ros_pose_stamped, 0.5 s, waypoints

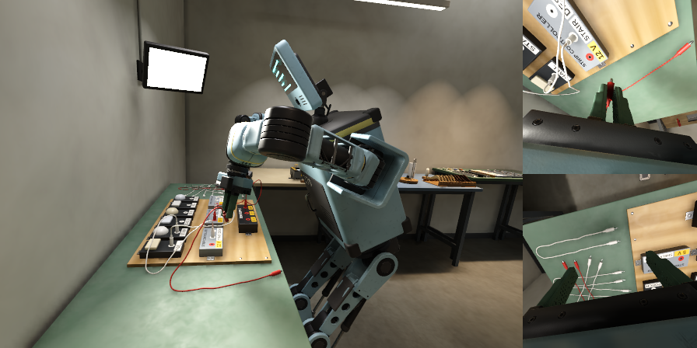R 354 -507 219, 0 0 -100, 0 100 0, 110. L 439 165 150, 21 19 -96, -69 73 0, 11. Base. Camera 454 924 443, -15 -97 -21, -99 14 5
right_pose: {position: {x: 0.3539, y: -0.5067, z: 0.2187}, orientation: {x: 0.001, y: -1.000, z: 0.000, w: 0.000}}
right_gripper: {position: 0.1100}
left_pose: {position: {x: 0.4389, y: 0.1647, z: 0.1496}, orientation: {x: -0.366, y: 0.920, z: 0.051, w: 0.132}}
left_gripper: {position: 0.0106}
base: {forward: 0.0000, left: 0.0000, turn_left: 0.000}

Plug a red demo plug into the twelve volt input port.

right_pose: {position: {x: 0.3538, y: -0.5065, z: 0.2188}, orientation: {x: 0.001, y: -1.000, z: 0.000, w: 0.000}}
left_pose: {position: {x: 0.4747, y: 0.1313, z: 0.1111}, orientation: {x: -0.248, y: 0.908, z: 0.087, w: 0.326}}
left_gripper: {position: 0.0003}
base: {forward: 0.0002, left: -0.0001, turn_left: 0.000}
